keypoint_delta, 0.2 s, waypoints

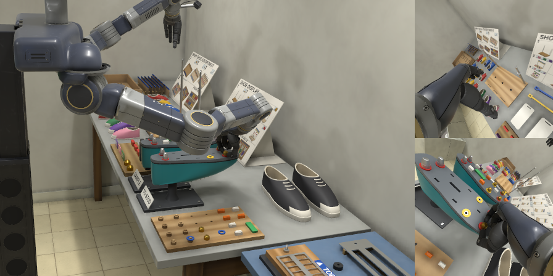R 97 601 1529, -3 100 4, -54 -5 84, 10, tips 17 29 106, 18 65 108, 6 44 74, -10 40 66, -22 39 60. L -115 324 2089, 0 100 0, -1 0 -100, 96, tips 15 12 123, 21 -106 124, 4 -106 125, -13 -107 122, -28 -104 102. Base. Camera 753, 2 33 94, 100 -6 0

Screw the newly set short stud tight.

R500499504508500501485499491t500500500i500500500m500500500r500500500l500500500 L500500501499501500500501500 B500500500
